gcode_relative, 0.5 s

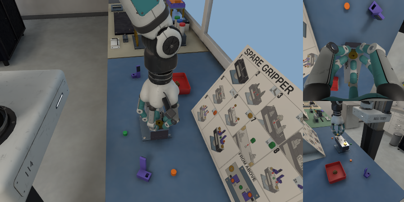R 410 174 109, 0 0 -100, -70 71 0, 31, tips 0 -24 146, 22 -7 146, 14 19 147, -14 19 147, -22 -7 147. Camera 364 -261 548, 4 77 -64, 100 -6 0

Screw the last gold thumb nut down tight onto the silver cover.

G91 G1 X-0.1 Y-0.3 Z-6.5 A0.0 B-0.3 C53.2 S31.4
